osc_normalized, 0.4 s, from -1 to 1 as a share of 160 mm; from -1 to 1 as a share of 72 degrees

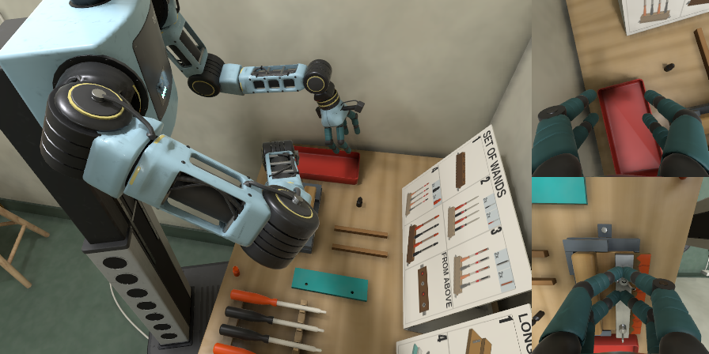R 319 -27 69, 0 0 -100, -95 30 0, 0, tips 19 -3 131, 19 8 131, -19 5 130, -19 -6 130. L 536 172 132, 39 -13 -91, -54 -83 -11, 62, tips 19 39 131, 19 -39 131, -19 -39 131, -19 40 131. Base. Camera 276 -602 837, 1 69 -73, 99 -10 -7

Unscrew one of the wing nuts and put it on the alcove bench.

[-0.018, -0.004, 0.091, -0.001, 0.000, -0.405, 1.00, -0.001, -0.023, 0.007, 0.000, 0.028, 0.016, 0.000, 0.022, 0.012, 0.000, -0.024, 0.018, 0.000, 0.000, 0.000, 0.000, 0.000, 0.000, -0.12, 0.000, 0.000, 0.000, 0.000, 0.000, 0.000, 0.000, 0.000, 0.000, 0.000, 0.000, 0.000, 0.000, 0.000, 0.000]
